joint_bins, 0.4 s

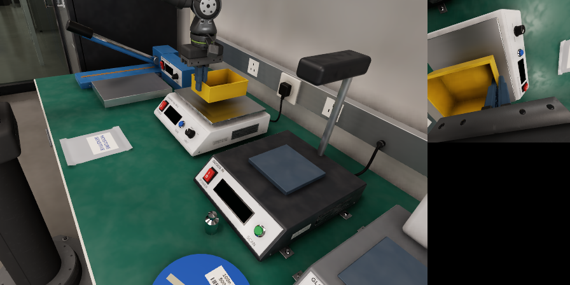R joints -71 45 65 0 70 71, 231 604 147, 0 -1 -100, 0 -100 1, 2. Camera 882 203 484, -66 48 -57, 54 84 7

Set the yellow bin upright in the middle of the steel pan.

127 130 127 128 127 129 1
